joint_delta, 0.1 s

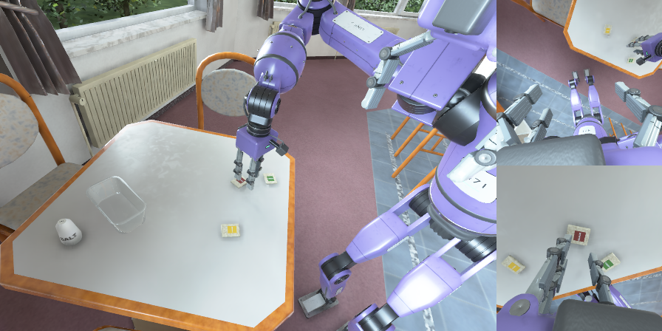R joints 63 107 -58 127 87 -61 114, 410 -363 837, -1 0 -100, -94 -33 1, 41. L joints 129 45 -47 109 -63 115 -78, 412 -30 1210, 1 0 -100, 0 -100 0, 128. Torso joints 396. Camera 717 93 1347, -41 -64 -65, -89 44 13

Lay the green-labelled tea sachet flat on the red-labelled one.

R495508499506499507460525 L500500500500500500501500
